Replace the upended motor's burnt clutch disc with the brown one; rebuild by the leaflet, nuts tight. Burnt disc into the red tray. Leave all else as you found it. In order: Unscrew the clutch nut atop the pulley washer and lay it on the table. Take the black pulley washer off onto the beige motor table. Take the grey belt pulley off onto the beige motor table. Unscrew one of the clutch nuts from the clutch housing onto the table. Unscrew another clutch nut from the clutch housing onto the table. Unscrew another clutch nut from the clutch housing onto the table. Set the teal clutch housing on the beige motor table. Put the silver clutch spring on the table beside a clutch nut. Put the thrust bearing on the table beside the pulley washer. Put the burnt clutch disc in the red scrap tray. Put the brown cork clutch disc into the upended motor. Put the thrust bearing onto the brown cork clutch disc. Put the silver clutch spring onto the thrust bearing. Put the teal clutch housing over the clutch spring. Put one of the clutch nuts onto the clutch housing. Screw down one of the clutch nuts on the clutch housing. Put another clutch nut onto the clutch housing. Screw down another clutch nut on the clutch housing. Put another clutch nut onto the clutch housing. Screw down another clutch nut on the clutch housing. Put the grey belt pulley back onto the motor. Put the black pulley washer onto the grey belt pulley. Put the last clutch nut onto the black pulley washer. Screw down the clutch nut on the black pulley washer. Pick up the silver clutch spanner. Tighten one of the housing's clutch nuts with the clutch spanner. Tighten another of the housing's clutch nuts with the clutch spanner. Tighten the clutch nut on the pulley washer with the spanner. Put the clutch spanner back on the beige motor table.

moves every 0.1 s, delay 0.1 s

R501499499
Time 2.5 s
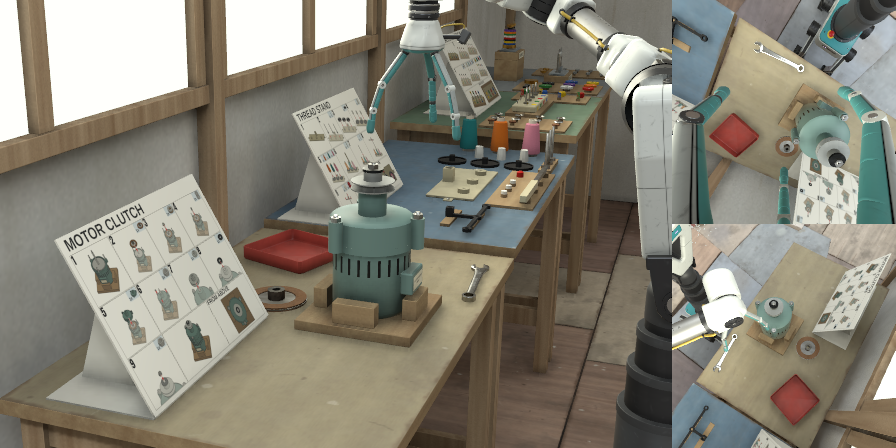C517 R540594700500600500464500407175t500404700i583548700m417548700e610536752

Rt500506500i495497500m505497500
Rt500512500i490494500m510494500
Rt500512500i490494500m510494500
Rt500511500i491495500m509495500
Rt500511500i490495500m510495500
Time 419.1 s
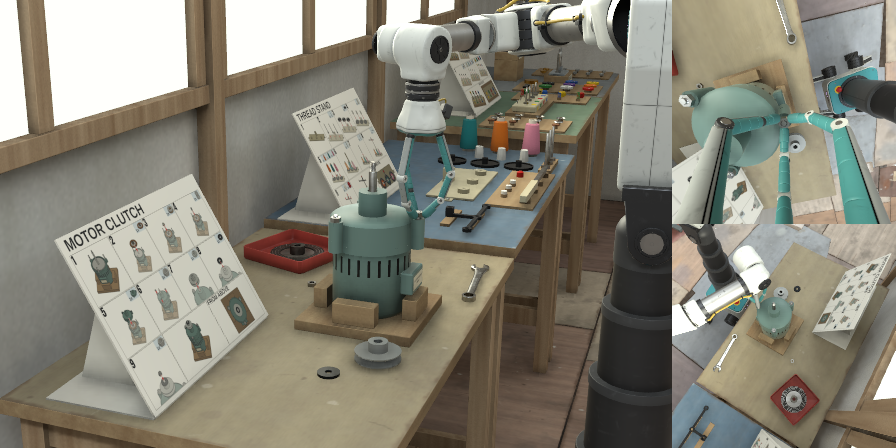C517 R536624658499600500529500404013t500487699i511506699m490507699e595549724

R500499499500560500500i487495495
R500499499500542500500
hold
hold
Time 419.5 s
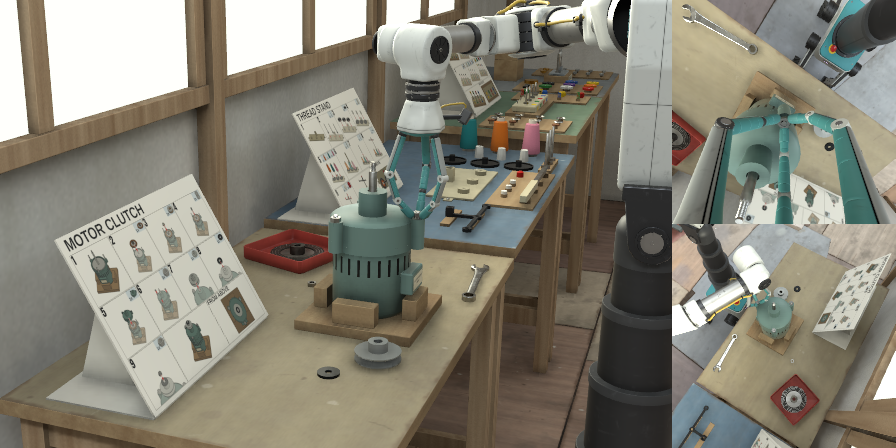C517 R536624658500600500466500406013t500487699i511507699m489507699e595550724

hold
hold
R500499498500498500500t500508497i490495496m510492495
R500499498500494500500t500503499i497498499m503497499
R500499498500485500500t500499500i501500500m499500500
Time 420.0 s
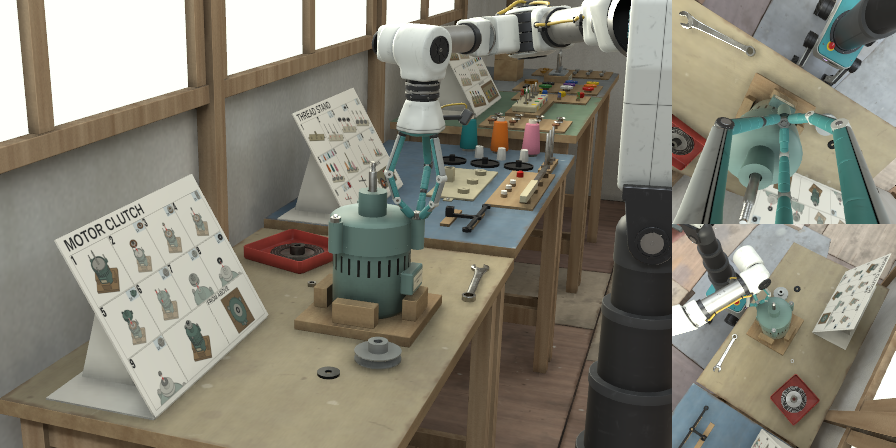C517 R536624658500600500464500407013t500487699i511507699m489507699e595550724

R500499499500475500500t500499500i501501500m499501500
R501499499500460500500t500498500i501501500m498502500e503494502
R501499499500447500500t500498500i502501500m498502500
R501499499500440500500t500495500i504502500m496503500
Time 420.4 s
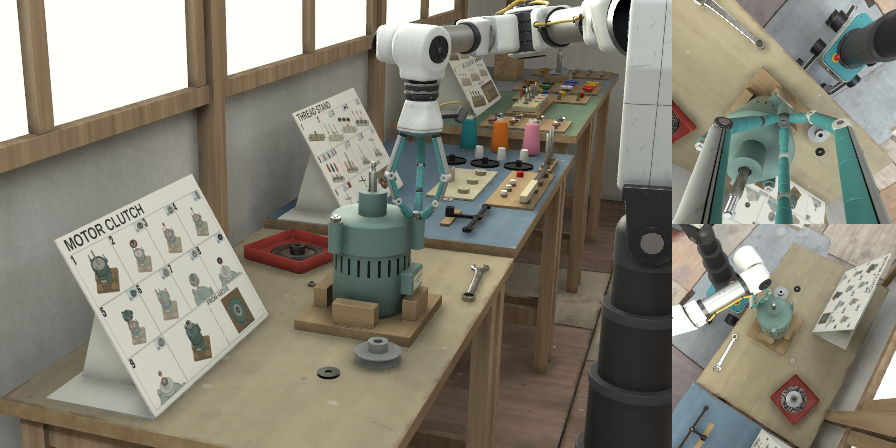C517 R536624658500600500491500400017t500485700i513508699m488507699e595550724

R501500499501437500500i504502500m496502500
R501500499501437500500
R501499498500436500500i501500500e502493502
R501499498500436500500
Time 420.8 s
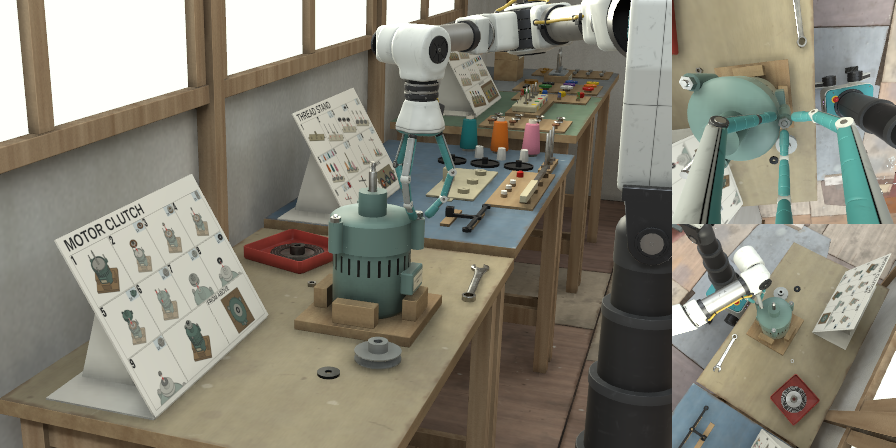C517 R536624658500600500562500421026t500480700i517510699m483510699e595549724

R501499499500436500500
R501499499500437500500
R501499499500437500500
R500499498500437500500
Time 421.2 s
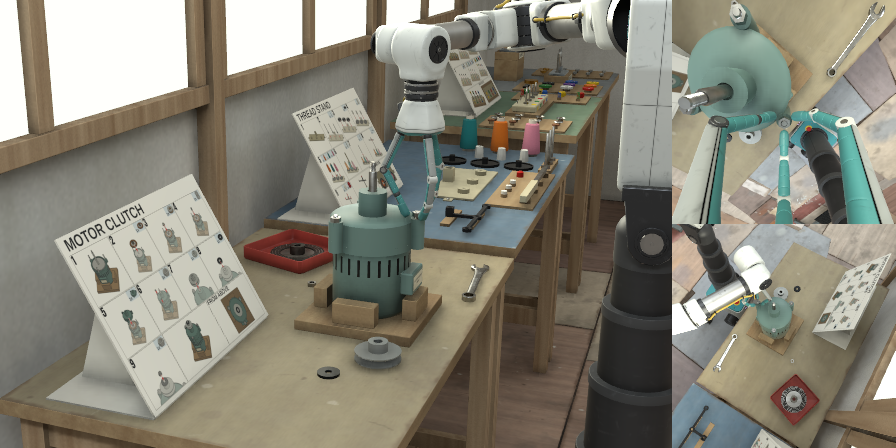C517 R536624658500600500599500488027t500480700i517510699m483510699e594547724

R500500498500436500500
R501500498500436500500e503495502
R501499499500436500500
R501498499500437500500
